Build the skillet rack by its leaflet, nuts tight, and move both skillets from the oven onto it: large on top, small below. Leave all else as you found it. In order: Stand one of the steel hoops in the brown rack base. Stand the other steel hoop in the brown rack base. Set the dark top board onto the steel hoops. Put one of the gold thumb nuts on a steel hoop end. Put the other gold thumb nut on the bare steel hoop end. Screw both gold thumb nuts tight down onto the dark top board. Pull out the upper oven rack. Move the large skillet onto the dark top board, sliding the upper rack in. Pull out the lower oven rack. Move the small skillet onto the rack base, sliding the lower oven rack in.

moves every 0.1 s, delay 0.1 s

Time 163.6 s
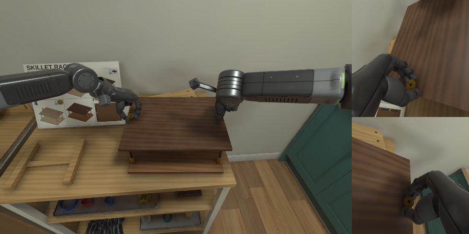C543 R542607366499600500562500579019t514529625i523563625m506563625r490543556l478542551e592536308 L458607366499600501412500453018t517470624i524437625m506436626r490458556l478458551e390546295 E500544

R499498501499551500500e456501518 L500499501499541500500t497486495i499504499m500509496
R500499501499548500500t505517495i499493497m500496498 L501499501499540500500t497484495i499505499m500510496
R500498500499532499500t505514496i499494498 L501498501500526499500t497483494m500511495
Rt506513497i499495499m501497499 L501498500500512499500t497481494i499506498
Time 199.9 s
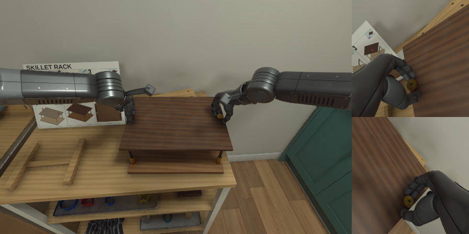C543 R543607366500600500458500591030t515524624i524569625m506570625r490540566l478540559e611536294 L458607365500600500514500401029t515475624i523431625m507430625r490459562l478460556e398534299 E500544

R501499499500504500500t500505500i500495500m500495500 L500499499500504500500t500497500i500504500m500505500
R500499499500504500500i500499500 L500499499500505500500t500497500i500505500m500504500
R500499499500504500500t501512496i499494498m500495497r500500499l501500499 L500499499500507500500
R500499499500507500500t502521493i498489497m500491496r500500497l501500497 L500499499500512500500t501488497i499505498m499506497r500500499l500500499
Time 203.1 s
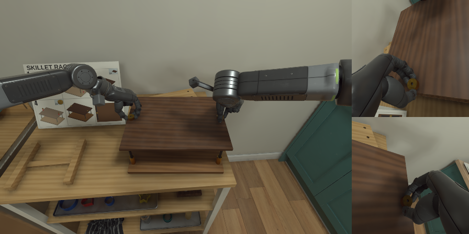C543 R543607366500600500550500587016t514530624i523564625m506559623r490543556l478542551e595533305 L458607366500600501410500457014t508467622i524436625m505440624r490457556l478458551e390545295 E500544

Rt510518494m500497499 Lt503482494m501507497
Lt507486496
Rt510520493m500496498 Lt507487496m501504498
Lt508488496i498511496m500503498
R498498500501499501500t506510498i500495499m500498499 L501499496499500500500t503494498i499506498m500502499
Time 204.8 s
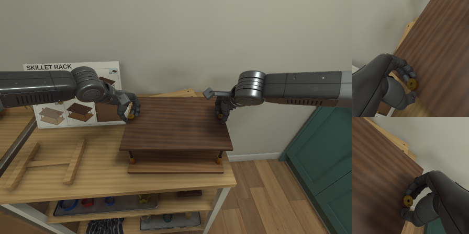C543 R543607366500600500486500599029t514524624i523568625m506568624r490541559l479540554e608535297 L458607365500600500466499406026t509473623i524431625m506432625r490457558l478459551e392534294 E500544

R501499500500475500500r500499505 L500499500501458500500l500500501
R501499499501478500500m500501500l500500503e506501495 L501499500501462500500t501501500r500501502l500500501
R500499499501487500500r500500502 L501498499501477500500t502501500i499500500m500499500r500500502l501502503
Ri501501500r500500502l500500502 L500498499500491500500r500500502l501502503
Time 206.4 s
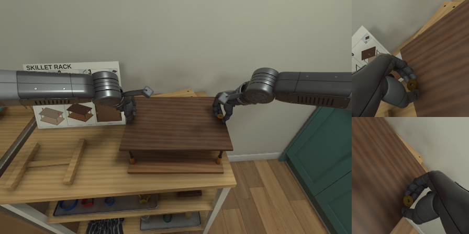C543 R543607366499600500467500595018t514530624i524564625m506563624r490540565l478539559e610535295 L458607365499600500501500400018t516470624i523437625m506437624r490459564l479461558e396534298 E500544

R499499499500530499500t504526490i498487496m499490496r500500497l501501497 L499499500500528499500t503465484i498517494m499516493r500500497l501499497
R499498500500532499500t505528489i497484495m499487495r500500497e482494513 L499499500500529500500t501468485r500500497e489501491
R499498501500523500500t507526490m500489496r500500497l501500498 L500499500501521500500t499470487i498516494m501513494l500500498
R500498500500511500500t509524491i497486495m500491496l500500498 L500499500501510500500t497474489i497515495m501511496r500500497l500500498
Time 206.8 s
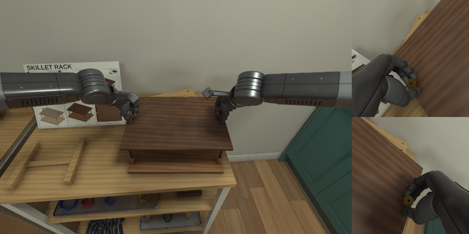C543 R543607366500600500506500600015t509532623i524563625m505561624r490540561l479540556e605534299 L458607365499600500466500406015t521468624i525437625m505439624r490460561l479460555e392535294 E500544

R500498500500503500500t511521492i498490496m500493497r500500497l500500498 Lt494477491i497512496m501508497l500500498
Rt511518494i498492497m500495498l500500498 L501499499500501500500t493480493i498510497m500506498r500499497l500499498
Rt511515496i498493498m500497499r500501497l500501498 Lt492483494i498509497m500505498l500499498
Rt511514496l500501498 Lt491485495m501504498r500499498
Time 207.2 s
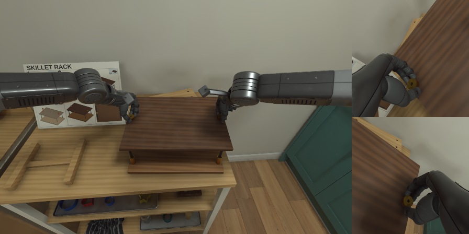C543 R543607366500600500508500600016t510531623i524563625m505561624r490540558l479540553e604534299 L458607365500600500463500407016t519469624i524436625m505439624r490459558l478459552e391535294 E500544

R499498500500501500500t511513496i498493498m500498499l500501498 L501499500500501500500t492486495i499508497r500499498l500499499
R499499500500502500500r499501499 L501499500500503500500t493485495l500499499
R499499500500506500500l500501499 L500499499500507500500t494482494i499509497m500505498r500499499
R499498500500512500500t510516496i498491498m500497499r499501499 L500499499500512500500t495478492i499510497m500507497r499499499
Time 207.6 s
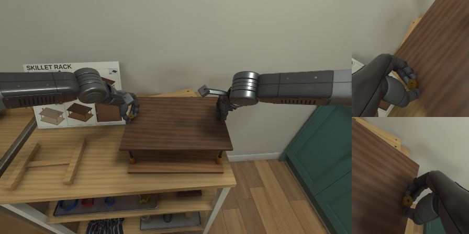C543 R543607366500600500512500599016t511531623i524563625m505561624r490541557l478541551e603534300 L458607365499600500460500409018t517470624i524437625m506438624r490458556l478458551e391536294 E500544

R499498500500518500500t511520494i498490497m500496498r500502499 L500499499500517500500t496476491i498512497m500508497
R498499500500522500500 L501499499500522499500t495476491
R498499500500521500500t512519494m500498499e483497510 L501499499500521499500t495477491i498512496
R497499500500513500500t512517495m500500501 L501499499500514499500t494478492
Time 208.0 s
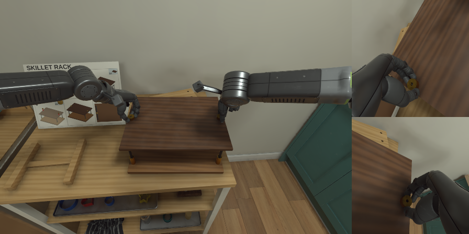C543 R544607366500600500540500592014t510532623i524563625m505558623r490543556l478542551e598534303 L458607366500600500436500423016t512469624i524436625m506439624r489457556l478458551e389538293 E500544

Rt514516495i498491497m500501501 L502499498500506500500t498480493m501506498
Rt514514496i498492497 Lt500481493i499512496m500504498
Rt513513497i498493498 Lt500482494
Rt512511497 Lt500484495i498510497m500503499
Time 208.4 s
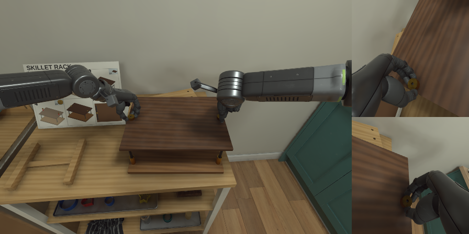C543 R543607366501600500542500591015t509532623i523563625m505559624r490543556l478542551e597533304 L458607366500600500434500425017t512469624i525436625m505439624r489457556l478458551e389539293 E500544

R497498500501499501500 L502499498500500500500t500493498i499504499m501502500
R497498500500498501500 L502499498500498500500t500501500i499500500m501500500
R498499500500497501500i499493498 L502499498500497500500i500499500m500499500e503493501
R498499501500496500500 L501499498500497500500t500501500i500498500m500498500e503493501
R497498500500499500500 L500499498500494500500t500501500i500497500m500498500e502496501
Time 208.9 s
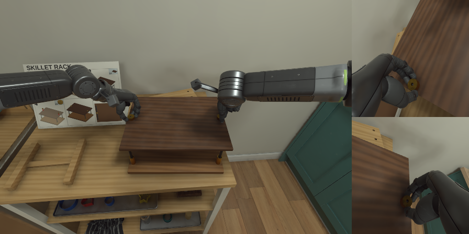C543 R543607366500600500539500592015t510531623i523563625m505559624r490543556l478542551e598533303 L458607366500600500436500423021t512472624i524435625m506437625r489457556l478458551e390537293 E500544

R497498500500503500500 L500499499500490500500t500503500i500495500m500497500
Rt512513497m501499500 L500500499500482500500i500498500m500497499
L499500499500474500500i500499500
R497499500500497501500 L500499499500468500500t502501500m500498500r500502502l500501501
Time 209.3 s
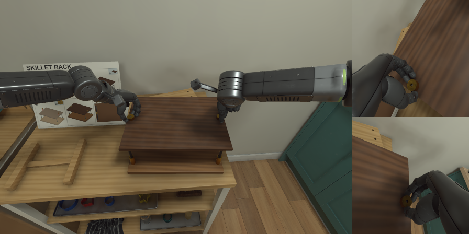C543 R543607366501600500541500591015t510531624i524563625m506559624r490543556l478542551e597533304 L458607365500600500457500410027t511475624i524431625m506434624r489457556l478458551e391535294 E500544

R497499500500495501500t512511497 L500499499500466500500t502501500m500498501r500502503
R497499500500492501500t511510497i499494498m500500499 L500499500500465500500t502501500r500501506l501503503e517493512
R497499500500491500500t510509498m500501500 L499499500500465500500r500500504l501501504
R497499500500492500500 L500498499500474500500t501500500i500499500m500499500r500500503l501501503
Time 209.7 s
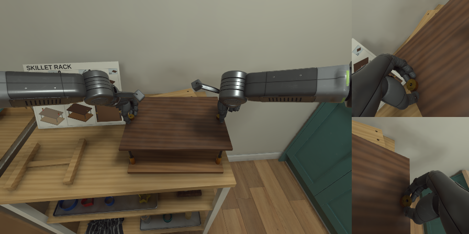C543 R543607366500600500532500595015t511531624i524563625m506559623r490543556l478542551e599533302 L458607366500600500503500400029t514475624i524431625m506432625r490459561l478461554e397532298 E500544

Rt511512497 L500499499500487500500r500500502l500500502
Rt511515495i499492497m500498499 Lt501500500r500500502l500500502
L498500499
Lr500500502l501500502
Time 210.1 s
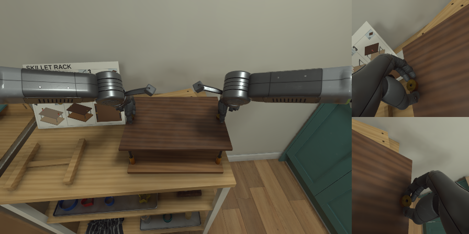C543 R543607366501600500529500596015t512531623i524563625m506558623r490543556l478542551e600534302 L458607365499600500515500401030t515476624i524430625m506431625r490459563l478460557e399532300 E500544

Rt510517495i498490497m499498499 Lt501497500i500504500m501503500r500501503l501501503
Rt511519494i498489497m499497499 L499499499500502500500t500496500i500505500m501504500
Rt511520494 L498499499500503500500
L498499499500504499500t500497500i500505500m500504500
Rt511516495i498491497m500501500 L499500500500504499500t500497500m500499500
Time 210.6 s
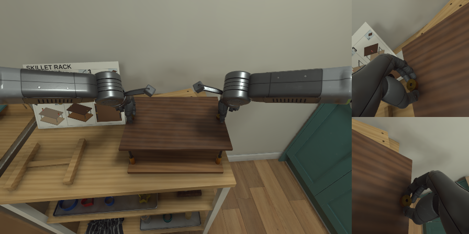C543 R543607366500600500529500596013t512532624i523564625m505556622r490543556l478542551e600534302 L458607365500600500511500401022t515472624i524435625m507434625r490460566l479461559e398533299 E500544

Rt511514496i498492498m501502501 L499500500500505500500
Rt510513496 L499499499500509500500t501491498i499504499m499505499r500500499l500499500
Rt510512497 L498499499500518500500t502478492i498510496m499512496r500500497l501499498
Rt510511497m500501500 L498499499500525500500t502480493m499511496e487501490
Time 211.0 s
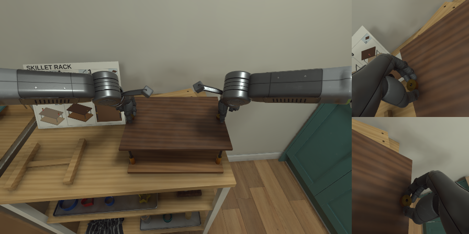C543 R543607366500600500529500596015t512531624i523564625m506558623r490543556l478542551e600534302 L458607366500600500501500400020t515470624i524437626m506435625r490460566l479461559e395533298 E500544

Ri499493498 L498500499500529500500t501479493r500500497l501500497
Rt509511497 L498499500500527500500t499479492i498510497m500510496r500500497
L498499500500517499500t498477491i498512496m500511496l500500498
Rt510512497 Lt496475490i498513496r500500497l500500498
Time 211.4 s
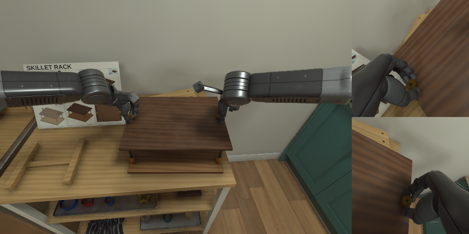C543 R543607366500600500529500596016t512531624i523564625m506559623r490543556l478542551e600534302 L458607365499600500465499406016t521469623i523438625m505437624r490460562l479461556e392534295 E500544

Rt510513496m500499500 Lt494476491l500499498
Ri500492498 L500499499501500500500t493478491i498512496m500509496r500499497l500499498
Lt492479492m501508496r500499497l500499498
Rt510514496 L499499499t491481493i499510497m501507497l500499498
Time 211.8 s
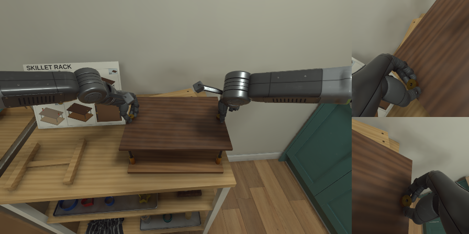C543 R543607366500600500529500596015t512531624i523563625m506558623r490543556l478542551e600534302 L458607365500600500464500407016t521468624i523438625m505438624r490460558l478460553e391534294 E500544

Lt490482493r500499498l500499498
L499499500t490483494i499509497m500507497
Rt510513497 L499499500500500500500t494489496i499506498m500505498
L499499500500499500500t500497499i499501499m500501499r500500501l500500501
L499499500500498500500t502500500i500499500m500499500r500501501
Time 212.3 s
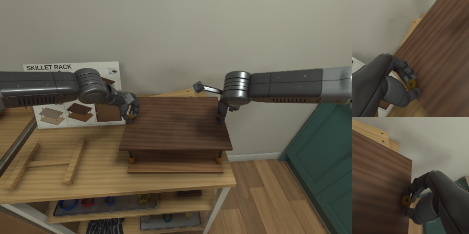C543 R543607366500600500529500596015t512531624i524563625m506558623r490543556l478542551e600534302 L458607366500600500464500407018t519470624i524437625m506437625r490459557l478459551e391534294 E500544

R496499500t509511497i498493498m500501500 L499499499500497500500t502500500i500498500m500498500
Rt508508498i499495498m500502501 L499499499500497500500t501501500i500498500m500498500
L499499499500497500500t500501500i500497500m500497500e502497501
Rt508509497 L499499499500494500500t500503500i500497500m500497500e504495502
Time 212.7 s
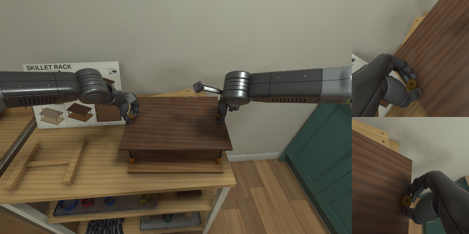C543 R543607366500600500529500596017t512530624i523563625m506560624r490543556l478542551e600534302 L458607365500600500468500405022t521472624i524435625m506434624r490460558l478459552e392534295 E500544

Rt509512496i499494498m500499499 L500499499500484500500
Rt509515496i499493498m500498499 L500500499500474500500m500499500
Rt510518495i499491497m500496498 L500499499500468500500t498501500i500498500m500499500r500500502l501502503
Rt510522493i498488497m500495498 L499499499500471500500t496501500r500499505l500501502
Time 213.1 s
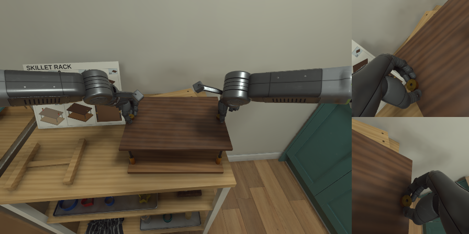C543 R543607366500600500529500596015t512531624i523564625m506558623r490543556l478542551e600534302 L458607365500600500499500400027t520474624i524432625m506432625r490460558l478459553e396533298 E500544

Rt510520493m500496498 L499499500501483500500l501503504
Rt510517495i498490497m500499500 Lt497501500r500500503l501502503
Rt510512497i499493498m500502501 L498500499500499500500t498501500r500500502
Rt510511497m500503501 Lr500500502l501500502
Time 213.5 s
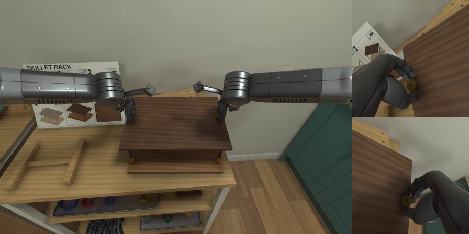C543 R543607366500600500529500596014t512531624i523563625m506557623r490543556l478542551e600534302 L458607366500600500515501401029t516475624i524431625m506431625r490459563l479462557e398533300 E500544

Rt509510497i499494498 L499499499r500500503l500499503
Rt509509497 L499499500500501500500t499496500i500504500m501504500
L499499499500503500500
Rt510514497i499493498m500498500 L498499499500504500500i500504500
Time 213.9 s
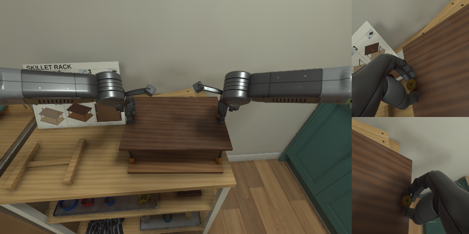C543 R543607366500600500529500596017t512530624i523563625m506560623r490543556l478542551e600533302 L458607365499600500513500401024t515473624i524434625m507434625r490459566l479461560e398533299 E500544

Rt510519494i499491497m500496498 L498499499500504499500t500497500i500504500m500504500e499496498
Rt510521493i499490497m500495498 L499499499500505499500t500499500m500499500e499496498
Rt510517495i499491497m500498499 L499499499500506500500t501492498i499503499m499503499r500500499l500500499
Rt510515495m499500500 L499500499500513500500t502481494i499507497m499508496r500500497l501500497
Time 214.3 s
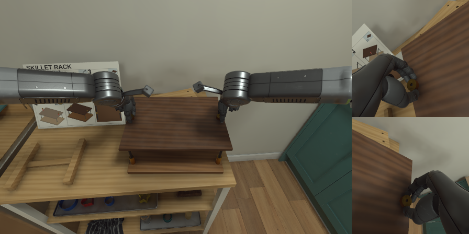C543 R543607366500600500529500596014t512531624i523563625m506557623r490543556l478542551e600533302 L458607365500600500506500400021t515471624i524436625m507434625r490459566l479461560e397532298 E500544

L499500499500522500500t502474491i498511496m499513495
L498499499500528500500t502476491r500500497
Rt511515496 L498499499500529500500t501475490i498512496m500513495r500500497l501500497
L498499500500522499500t499473489i498514496m500514495
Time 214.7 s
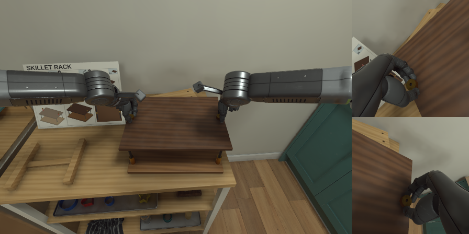C543 R543607366500600500529500596015t512531623i523564625m505558623r490543556l478542551e600534302 L458607365499600500477500403016t519468623i523437625m505437624r490459563l479461557e392534295 E500544

Rt511516495m501499499 Lt497472488i498515495m500514494r500500497
Lt495472488r500500497l500500498
Rt511514496i499492498m501500500 Lt493474489i498514495m500511495l500500498
Rt511515495i499491497 Lt492477491i498512496m500509496r500499497
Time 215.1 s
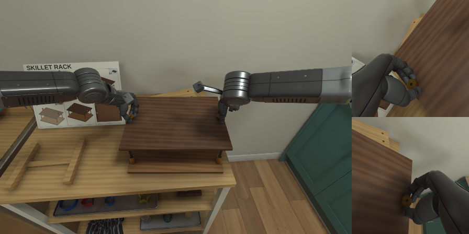C543 R543607366500600500529500596015t512531624i523564625m506558622r490543556l478542551e600534302 L458607365500600500464500407015t522468624i523437625m505438624r491460559l479461553e391534294 E500544

Rt511516495m500499500 Lt490479492i499510497m501508497l500499498
Rt511515496 Lt490482493i499509497m501507497
Lt489483493i499508497r499499499
L498499500t489484494m500507497l500499499
Lr499499499
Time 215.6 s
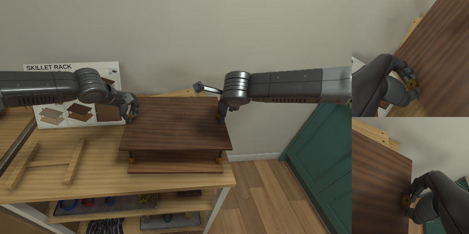C543 R543607366500600500529500596015t513531624i523564625m506558623r490543556l478542551e600534302 L458607366500600500464500407018t514470624i524437625m506437624r490458557l479460551e391534294 E500544

Rt511514496i499492498m499500500 Lt495480493i499509497m500508497r500499499
Lt498478492i499510497m500509496l500499500
Rt510514496 Lt499476492i499512497m500510496
Rt510513496m500501500 L499499500500501500500r500499500
Rt510512497 L499499500500503500500
L499499499500507500500t499478492i497511496
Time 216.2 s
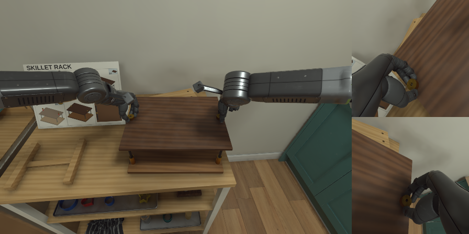C543 R543607366500600500529500596015t513531624i523564625m505558623r490543556l478542551e600534302 L458607366500600500463500407017t513469624i525437625m506438624r490457556l478458551e391534294 E500544

Rt510514496 L499499499500513500500t498480493i498509497m500508497e498499498
Rt511514496m500499500 L499499499500518500500t497483494i498508497m501507497
L499499499501522500500m501506498
L500499499501521499500t498484495
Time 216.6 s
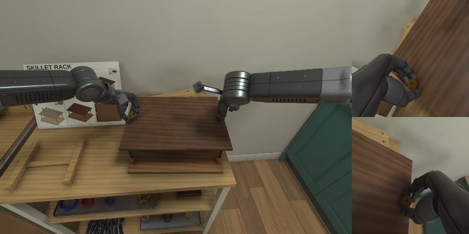C543 R543607366501600500529500596015t512531624i523563625m506558623r490543556l478542551e600534302 L457607366499600500443500418016t510468623i524436625m506439624r490457556l478458551e390535293 E500544

L501499498500514499500t502486496i498510497m500504498
Lt503486496i498511497
Lt505488497m500503499
Rt510513496
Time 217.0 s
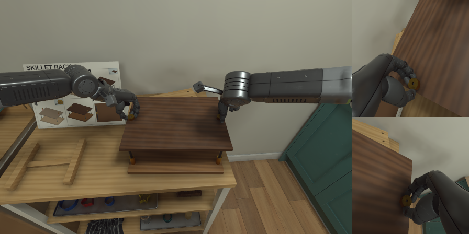C543 R544607366501600500529500596016t512530624i523564625m506558623r490543556l478542551e600533302 L457607366500600501434501425015t509468623i524435625m506440624r490457556l478458551e389538293 E500544

Rt509512497i499493498m500501500 Lt506490497i499510497m500502499
R497498500t504505499i500497499m500501500 L501499497t502495499i499505499m500501499
Rt501500500i500501500m500501500 Lt499500500i500499500m500500499
R498498500t500499500 L501498497t499501500m500499500
R498497499t501499500i500502500m500502500 Lt500501500i500498500m500498500
R499493499t502498500i500503500m500502500 L500493498t500502500i500498500m500497500
R500487498t502497500i500504500m500504500 L500486498t500504500i500496500m500496500
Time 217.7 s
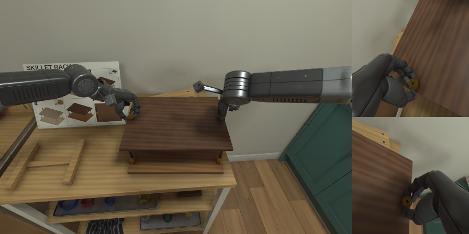C543 R543607366500600500529500596020t511528624i523565625m506560623r490543556l478542551e600533301 L458607366500600500433500425019t508469623i524433626m506438624r490457556l478458551e389537292 E500544

R501479498t503491500i500508500m500512501r500498504l501498503 L500478498t503510500i500492499m500489500r500502503l501502502
R501474498t503492500m500512502r500499503l500499503e501486495 L501474498t505509501i500494500m500490501r500503504l501502505e501487497
R500478499t502495500r500498507l501498505 L501479499t505507501m500493501r500502506l500501504e502489499
R500489499m501504501r500500504l500499503 L501489499500500501500t504503501l500501503
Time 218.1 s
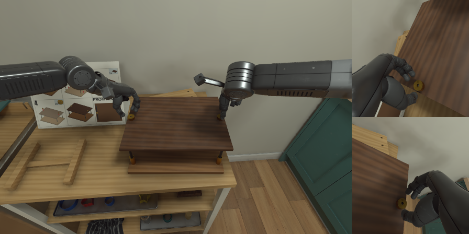C543 R543598366500600500529500596039t514519624i523573625m506572625r490542560l478541554e601528300 L458598365500600500433500425037t513478624i524426626m506427625r490460560l479460555e389533291 E500544

Rr500500504 Lr500500502l500500502
Rr500500502l500500502 Lr500500502
Rr500500502 Lr500500502l500500502
Rr500500502
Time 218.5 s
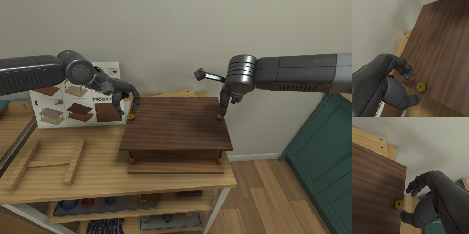C543 R543597366500600500529500596039t514520624i523574625m507574625r490541563l478540557e601528300 L458597365500600500433500425039t515480625i524426626m506426625r490460563l478460557e389533291 E500544

Rr500500502l500500502 Lr500500502l500500502
Rr500499501 L501498498r500500502
Rr500499501
Ll501500501
Rl501499501
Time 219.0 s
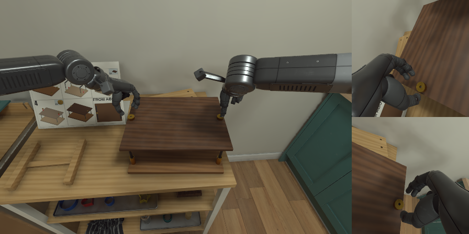C543 R543597366500600500529500596039t514520624i523574625m507574625r490540566l478539560e601528300 L458597365500600500433500425039t515480625i524426626m506426625r490460566l479461559e389533291 E500544

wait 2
R506495496505503507500 L497496498499492495500
R511492494510507513500 L494494497499485489500
R516489491513510518500 L491492495499480485500
R517488490514511519500 L490492494498478484500
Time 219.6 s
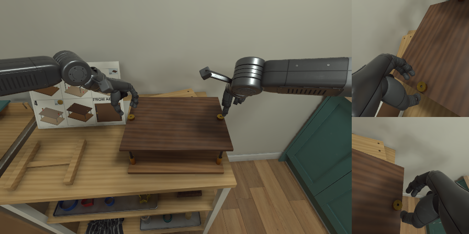C543 R546596365489599509535496594039t514520624i523574625m507574625r490540566l479539560e610531294 L457596365509600500444505417039t515480625i524426626m506426625r490460566l479461559e385534287 E500544

R517488490514511521500 L489492495498476484500
R517490490514511521500 L490492495498476484500
R517490491513511521500 L490492495498476483500e487501482
R516490491512511521500e523516471 L490492495499477483500
